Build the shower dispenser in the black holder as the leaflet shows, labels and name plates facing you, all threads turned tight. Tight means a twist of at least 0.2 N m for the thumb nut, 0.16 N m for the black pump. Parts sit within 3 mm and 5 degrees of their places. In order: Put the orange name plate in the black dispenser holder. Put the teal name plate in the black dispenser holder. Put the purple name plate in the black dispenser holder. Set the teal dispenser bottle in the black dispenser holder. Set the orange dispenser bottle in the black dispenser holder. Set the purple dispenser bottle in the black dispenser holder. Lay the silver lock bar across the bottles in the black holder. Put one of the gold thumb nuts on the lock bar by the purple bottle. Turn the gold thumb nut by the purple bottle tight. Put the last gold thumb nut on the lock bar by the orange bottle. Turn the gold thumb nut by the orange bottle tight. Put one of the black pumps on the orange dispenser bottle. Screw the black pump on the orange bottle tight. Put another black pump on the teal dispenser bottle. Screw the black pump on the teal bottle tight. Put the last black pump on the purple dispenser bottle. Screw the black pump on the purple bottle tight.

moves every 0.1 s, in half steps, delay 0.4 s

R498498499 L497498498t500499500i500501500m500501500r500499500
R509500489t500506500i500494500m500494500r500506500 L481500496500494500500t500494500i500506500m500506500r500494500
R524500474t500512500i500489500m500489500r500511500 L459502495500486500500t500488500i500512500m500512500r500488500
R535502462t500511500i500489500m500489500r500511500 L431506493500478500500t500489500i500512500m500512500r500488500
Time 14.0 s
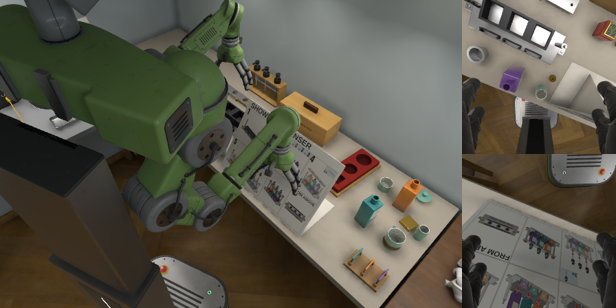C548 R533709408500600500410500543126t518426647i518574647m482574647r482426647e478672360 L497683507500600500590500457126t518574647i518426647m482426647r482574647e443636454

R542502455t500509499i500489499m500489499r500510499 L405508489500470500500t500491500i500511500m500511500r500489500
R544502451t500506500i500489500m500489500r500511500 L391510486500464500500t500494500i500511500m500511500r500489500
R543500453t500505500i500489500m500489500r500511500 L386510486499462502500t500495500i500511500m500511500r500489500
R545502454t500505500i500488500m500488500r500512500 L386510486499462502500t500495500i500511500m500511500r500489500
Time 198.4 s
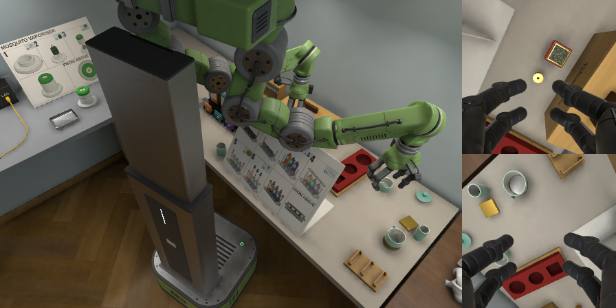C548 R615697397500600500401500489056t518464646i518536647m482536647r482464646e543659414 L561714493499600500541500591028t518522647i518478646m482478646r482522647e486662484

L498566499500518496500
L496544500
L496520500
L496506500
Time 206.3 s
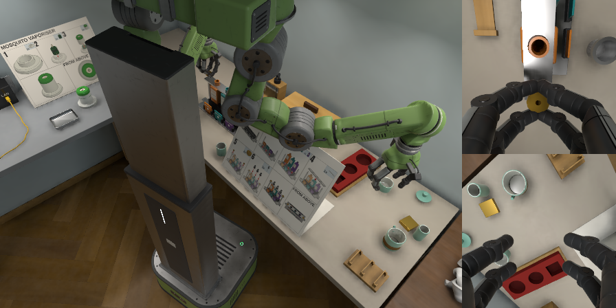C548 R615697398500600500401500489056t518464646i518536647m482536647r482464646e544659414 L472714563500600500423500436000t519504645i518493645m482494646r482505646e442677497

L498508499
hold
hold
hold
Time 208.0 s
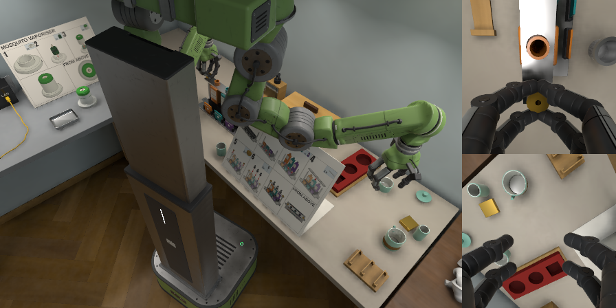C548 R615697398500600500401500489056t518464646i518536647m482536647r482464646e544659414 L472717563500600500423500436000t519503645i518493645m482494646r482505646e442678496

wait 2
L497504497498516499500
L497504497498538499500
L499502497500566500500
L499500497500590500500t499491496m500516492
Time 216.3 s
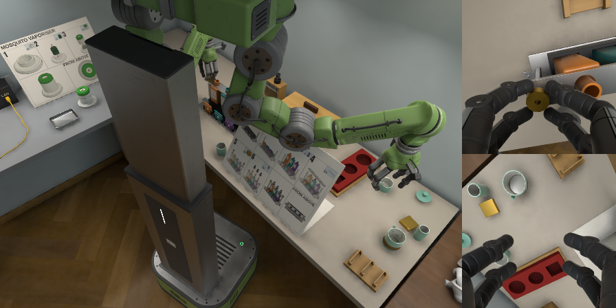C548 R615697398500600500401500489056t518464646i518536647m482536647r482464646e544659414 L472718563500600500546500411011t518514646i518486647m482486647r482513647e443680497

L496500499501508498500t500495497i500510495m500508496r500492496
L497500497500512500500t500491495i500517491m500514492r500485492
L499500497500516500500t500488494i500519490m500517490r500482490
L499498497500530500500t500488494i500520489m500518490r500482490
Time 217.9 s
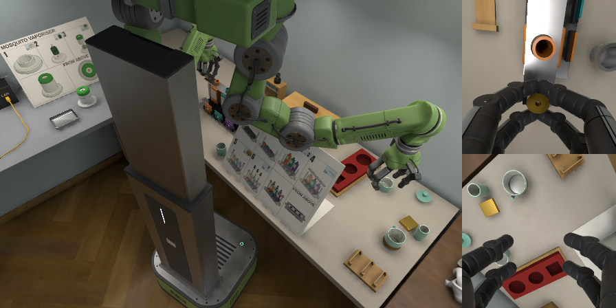C548 R615697398500600500401500489056t518464646i518536647m482536647r482464646e544659414 L472718563500600500423500437000t519505645i518494646m482494646r482504646e442678496

L498498495500606500500i500519490
L497498497498606499500
L497498497498606499500
L497498497500606500500
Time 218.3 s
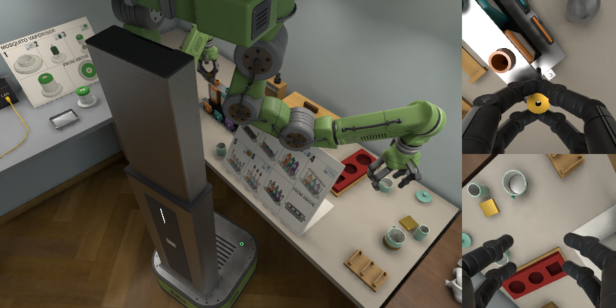C548 R615697398500600500401500489056t518464646i518536647m482536647r482464646e544659414 L472718564500600500400500510000t519505645i518494646m482494646r482504646e442676495

L497498497500606500500
L495498496500606500500
L495498496501606498500
L497498497500606500500
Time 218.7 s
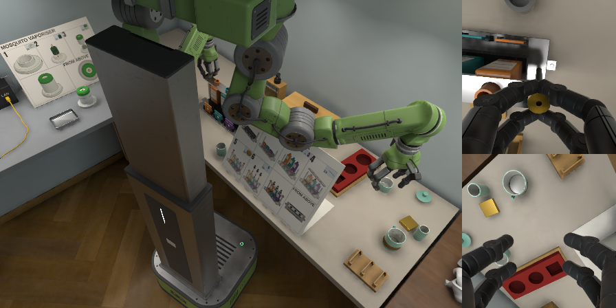C548 R615697398500600500401500489056t518464646i518536647m482536647r482464646e544659414 L472718564500600499436500577000t519505645i518494646m482494646r482505646e442674495

L497498497500608500500
L497496497500606500500
L497498497500606500500
L496498499500606500500
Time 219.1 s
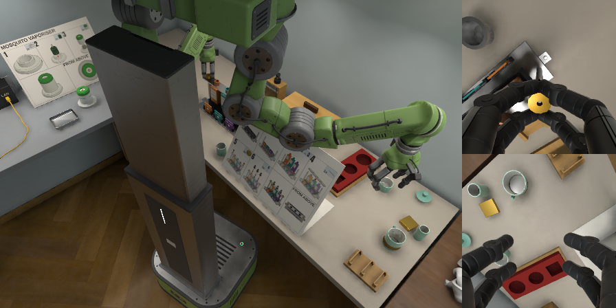C548 R615697398500600500401500489056t518464646i518536647m482536647r482464646e544659414 L472718563500600500508500600000t519505645i518494646m482494646r482505646e441672494

L497496497501606498500
L497496497501606498500
L497498497500608500500
L497498497500606500500
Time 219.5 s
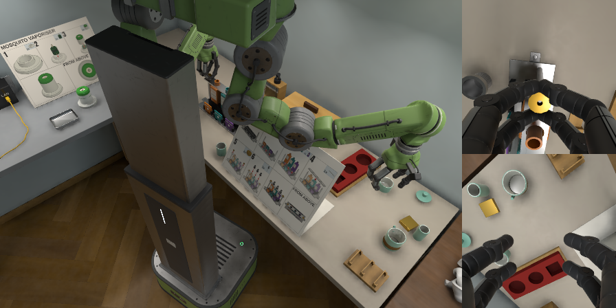C548 R615697398500600500401500489056t518464646i518536647m482536647r482464646e544659414 L472718563500600500576501565000t519505645i518494646m482494646r482505646e441669494

L497496497500606500500
L497496497500606500500
L497498497500600500500
L497498497500564500500
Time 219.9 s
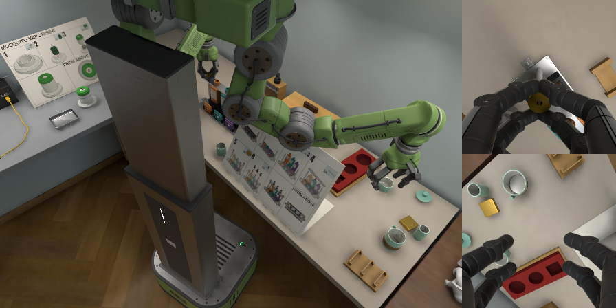C548 R615697398500600500401500489056t518464646i518536647m482536647r482464646e544659414 L472718563500600500600500492000t519505645i518494646m482494646r482505646e441666493

hold
hold
hold
L497496497498504499500t499492496i500516492m500515492r500484491
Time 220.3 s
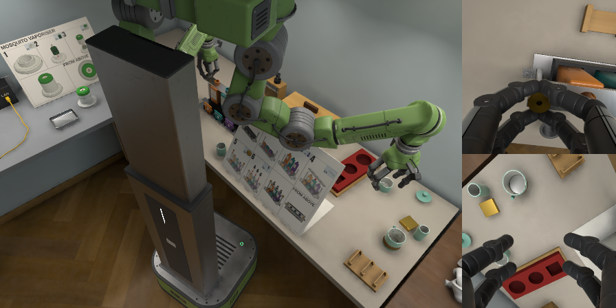C548 R615697398500600500401500489056t518464646i518536647m482536647r482464646e544659414 L472718564500600500567500426000t519505645i518494646m482494646r482505646e441663493

L497496497500506500500t499501499i500505496m500504496r500496496
L497498497500506500500t499510501i500492500m500492500r500509500
L497496497500506500500t499513502i500487501m500487501r500514501
L497496497501502498500t499512502i500486501
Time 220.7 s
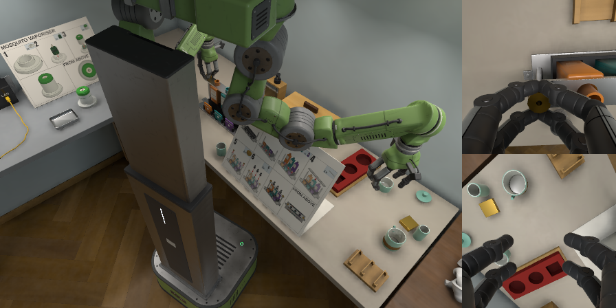C548 R615697398500600500401500489056t518464646i518536647m482536647r482464646e544659414 L472718564500600500559500419000t519505645i518494646m482494646r482505646e441663493

L497498497501496498500i500488501
L498500499500488500500t500502500i500495500
L497500501500480500500i500499500m500499500
L497500501500460500500i500502500
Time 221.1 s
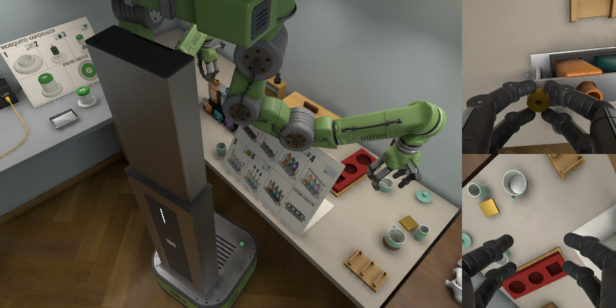C548 R615697398500600500401500489056t518464646i518536647m482536647r482464646e544659414 L472718563500600500555500417013t518515646i518486646m482486646r482514646e441663493

L498500499500440500500
L498498499500416500500
L498498499500398500500
L496500499500392500500
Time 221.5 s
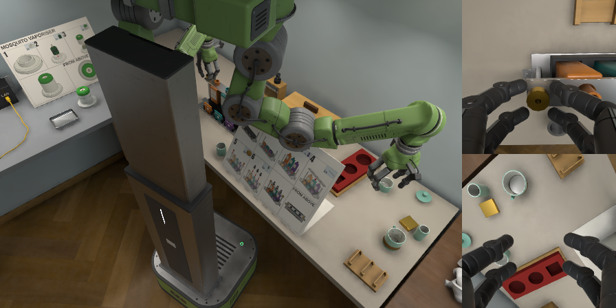C548 R615697398500600500401500489056t518464646i518536647m482536647r482464646e544659414 L472718563500600500565500424024t518519647i518479647m482481647r482519647e441663493

L498500499500390500500
L498500499500390500500
L498498499500388500500
L498498499500390500500
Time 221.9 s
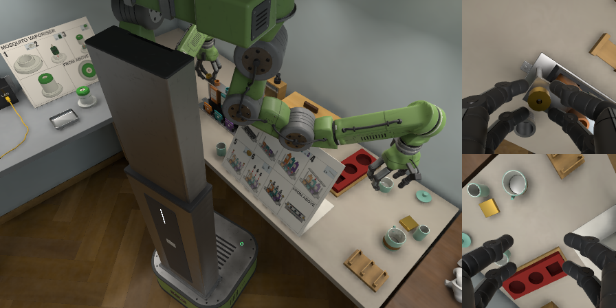C548 R615697397500600500401500489056t518464646i518536647m482536647r482464646e544659414 L472718563500600500598500480022t518519646i518481647m482481647r482519647e441665493

L498500499500390500500
L498500499500390500500
L498500499500388500500
L498498499500388500500
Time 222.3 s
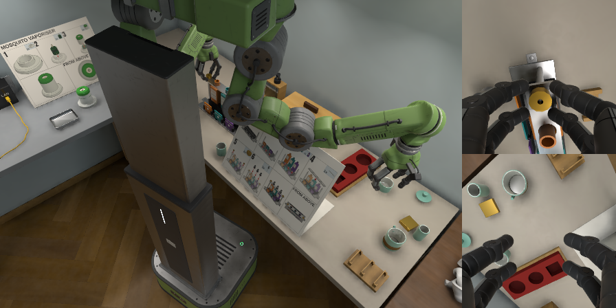C548 R615697398500600500401500489056t518464646i518536647m482536647r482464646e544659414 L472718563500600500581500558022t518519646i518481647m482481647r482519647e441668494

L498498499500390500500
L497500501500390500500
L498500499500390500500
L496500499500388500500
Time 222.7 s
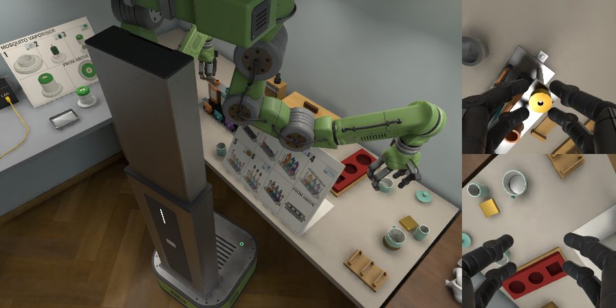C548 R615697398500600500401500489056t518464646i518536647m482536647r482464646e544659414 L472718563500600500513500599022t518519646i518481647m482481647r482519647e441671494

L498498499498388499500
L498500499498388499500
L498500499500390500500
L498500499500390500500
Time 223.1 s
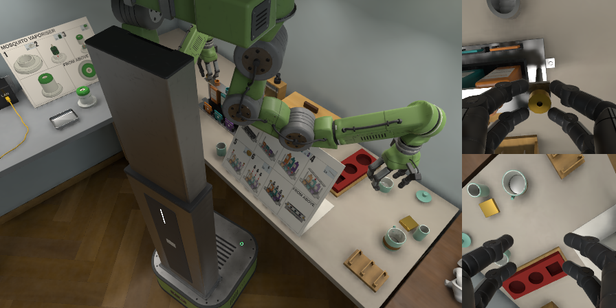C548 R615697398500600500401500489056t518464646i518536647m482536647r482464646e544659414 L472718563500600500436500577022t518519646i518481647m482481647r482519647e442674495

L497498501500388500500
L498498499500388500500
L496500499500390500500
L498500499500390500500
